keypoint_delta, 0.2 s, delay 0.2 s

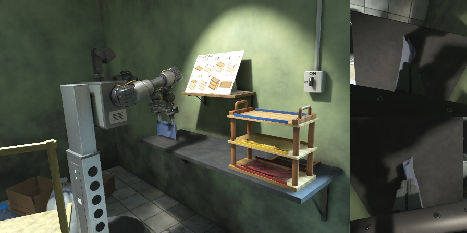R -43 423 1904, 9 99 7, -80 11 -59, 2. L -154 423 2054, 9 99 7, 80 -11 59, 2. Base. Camera 1368, -1 19 98, 100 6 0

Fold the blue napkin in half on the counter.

R488512493505499502505499502 L489511493500500499508500504 B500500500
